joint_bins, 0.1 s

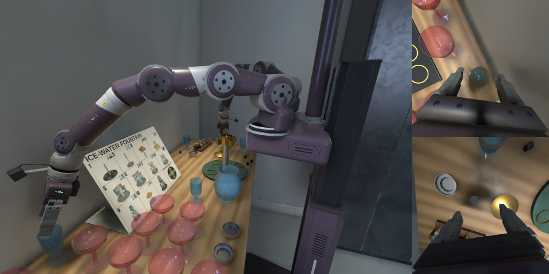R joints 29 61 17 76 0 28 -68, 455 -408 97, -2 1 -100, -63 78 2, 84. L joints 38 78 2 50 -24 29 -132, 533 609 138, 18 39 -90, 92 -40 0, 74. Torso joints 845. Base. Camera -31 761 507, 45 -84 -30, -88 -48 1

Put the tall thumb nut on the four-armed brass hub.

129 136 127 121 128 129 128 227 128 128 128 128 128 128 128 202 128 128 128 128
